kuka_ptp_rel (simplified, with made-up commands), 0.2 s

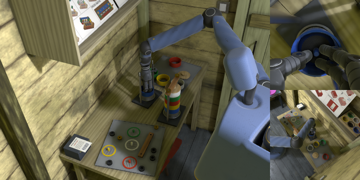R joints 112 29 -126 94 -64 17 0, 834 -202 87, 0 0 -100, -89 45 0, 9, tips 0 -17 177, 15 18 179, -15 11 176. Torso joints 637. Base. Camera -272 932 1432, 56 -52 -65, -71 -70 -5

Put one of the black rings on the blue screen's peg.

PTP_REL {A1 1.38, A2 -0.12, A3 -0.26, A4 0.13, A5 -0.31, A6 1.24, A7 0.52}
GRIP(10.6)
SET_index({index_x 0.0, index_y -1.0, index_z -0.2})
SET_torso({t1 1.0})
